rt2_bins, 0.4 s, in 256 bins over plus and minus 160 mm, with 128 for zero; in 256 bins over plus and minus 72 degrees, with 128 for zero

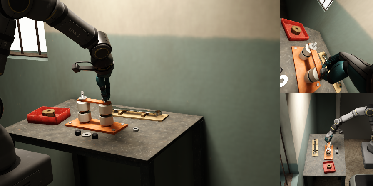R 503 -46 906, 0 -2 -100, 88 48 -1, 8, tips 10 30 103, 19 52 105, 4 49 104. Base. Camera -609 -860 1319, 82 50 -28, 51 -86 -6

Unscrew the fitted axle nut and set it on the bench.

0 128 128 127 128 128 176 255 129 129 128 128 128 128 128 128 128 128 128 128
